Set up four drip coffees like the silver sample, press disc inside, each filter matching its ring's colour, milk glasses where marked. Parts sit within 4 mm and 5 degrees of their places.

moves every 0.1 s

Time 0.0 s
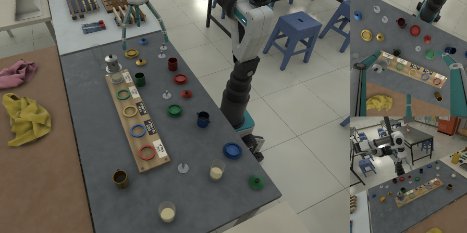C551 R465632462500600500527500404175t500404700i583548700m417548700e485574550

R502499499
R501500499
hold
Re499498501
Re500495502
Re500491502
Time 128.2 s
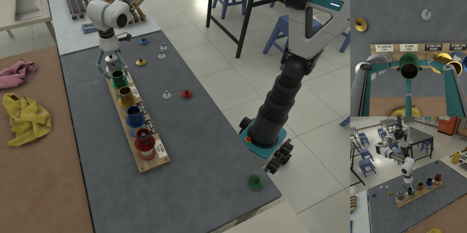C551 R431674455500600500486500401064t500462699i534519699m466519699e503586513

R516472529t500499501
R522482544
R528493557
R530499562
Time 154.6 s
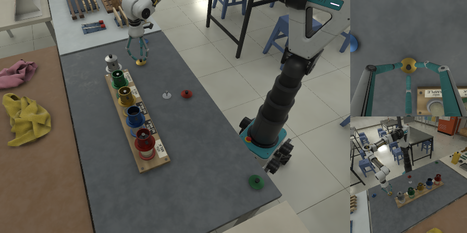C551 R448702522500600500486500401041t500473699i523513700m477513699e528599560

hold
R502498499
hold
hold
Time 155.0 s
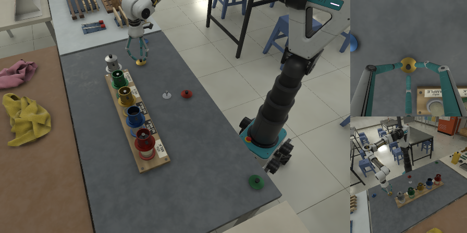C551 R448702521500600500486500401041t500473699i523513700m477513699e528599560

R502506500t500505500i495497500m505498500
R502512500t500511500i490494500m510495500
R502514501t500511500i489494500m510494500
R502509500t500511500i491494500m510494500
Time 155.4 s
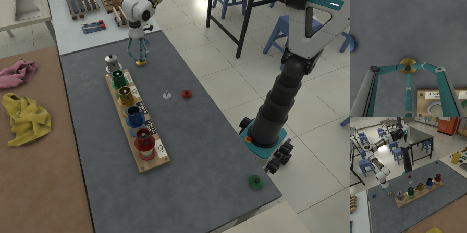C551 R448704521500600500486500401025t500482699i516509700m484510699e527599559

R502504500t500504499i494496498m505497498
Rt500500501i499499500m501500500
Rt500503499i494497498m505497498
Rt500508497i489494496m510494497
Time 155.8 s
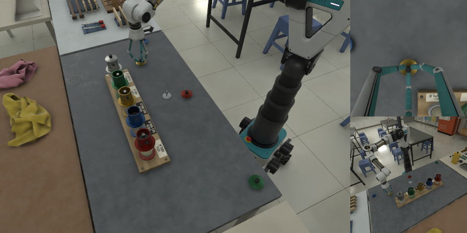C551 R448706521500600500486500401014t500486700i511506700m488507699e526599559

Rt500512495i486492494m514492494
Rm513492495
Rt500510497
Rt500509497
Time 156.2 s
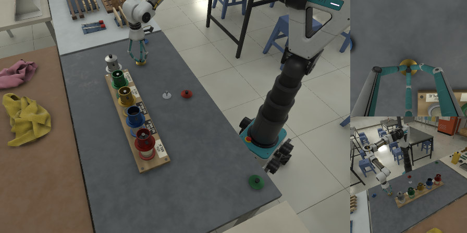C551 R448706521500600500486500401011t500488698i510506699m490506699e526599559

R502493498t500508498i489493496m511493496
R503484494t500507498i490494496m509494497
R506473484t500506498i491495497m508495497
R509465470t500506498i492495497
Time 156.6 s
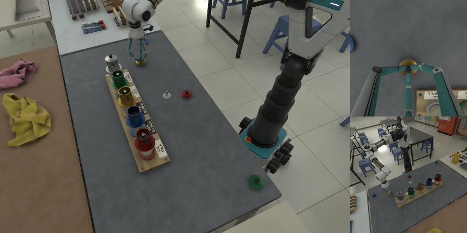C551 R448703520500600500486500401011t500488699i510506699m489506699e527598559

R511460457t500505498i493496497m507495497
R512459448
R512460443m507496498
R511462440t500505499i494496498m506497498
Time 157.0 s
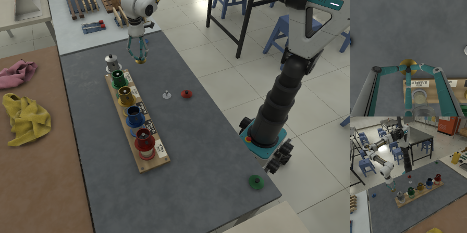C551 R451691505499600500486500401012t500487699i510506699m489506699e525597558

R509464439
R507465438m506496498
R505467437
R503467436
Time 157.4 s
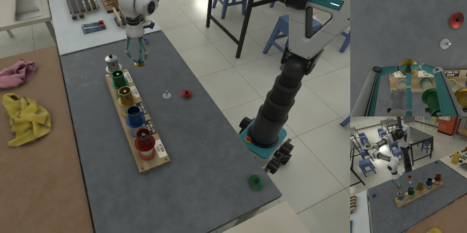C551 R453680485499600500486500401012t500487699i510506699m489506699e519594549

R501469436
R498469435e476477452
R496471435e476474448
R493471435
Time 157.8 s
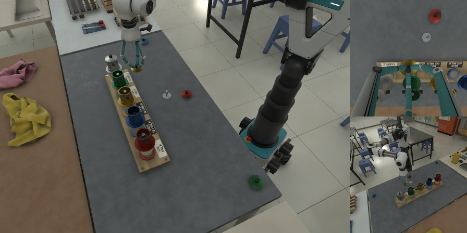C551 R452670464500600500486500401012t500487699i510506699m489506699e510588535

R491473436
R489475435
R487479436
R485483436e488490433
